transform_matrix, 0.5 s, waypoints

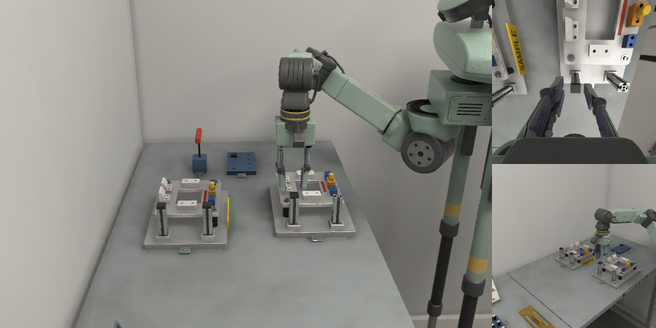R 560 216 129, 0 0 -100, -99 -14 0, 36. Base. Camera 527 1350 669, 11 -91 -40, -99 -12 -1
matrix: 0.141 -0.990 0.002 0.560 -0.990 -0.141 -0.004 0.216 0.005 -0.002 -1.000 0.129; gripper: 0.036
base: 0.000 0.000 0.000

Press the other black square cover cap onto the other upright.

matrix: 0.140 -0.990 0.000 0.649 -0.990 -0.140 -0.003 0.033 0.003 0.000 -1.000 0.137
